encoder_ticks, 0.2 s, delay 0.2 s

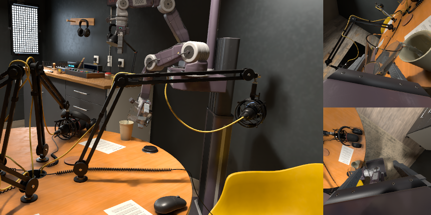R joints -11 21 81 0 77 12, 441 -111 445, 0 0 -100, 0 -100 0, 110. L joints -49 98 73 -41 90 -79, 292 181 125, 1 99 -13, 30 -12 -95, 73. Torso joints 758. Camera 330 1584 497, -9 -97 -21, -99 7 7
1917,2290,2973,2047,2930,2179,110,1490,3166,2874,1583,3068,1153,73,758

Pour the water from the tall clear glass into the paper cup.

1917,2289,2974,2047,2929,2179,110,1493,3173,2855,1581,3101,1063,63,758
